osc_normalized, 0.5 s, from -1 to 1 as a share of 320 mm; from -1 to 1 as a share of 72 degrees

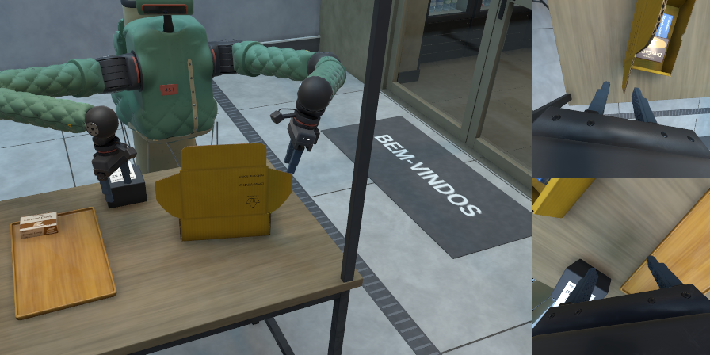R 730 -382 131, 7 8 -99, 72 -70 0, 88. L 978 33 248, -7 -25 -96, -95 33 -2, 40. Base. Camera 2112 -613 1036, -75 38 -54, 44 90 2

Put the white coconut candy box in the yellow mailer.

[-0.151, -0.461, -0.048, 0.004, -0.003, 0.365, -0.59, 0.000, 0.000, 0.000, 0.000, 0.000, 0.000, 0.28, 0.000, 0.000, 0.000]
